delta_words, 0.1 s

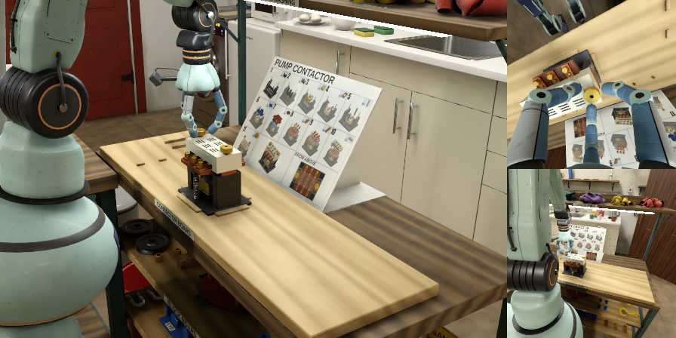R -121 417 1279, 0 100 1, 38 -1 93, 36, tips 0 -26 146, 23 13 146, -23 13 146. Base. Camera 589, 0 37 93, 100 0 0

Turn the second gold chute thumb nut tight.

R right 0 ccw 27 open 1t500500500i500500499m500500500
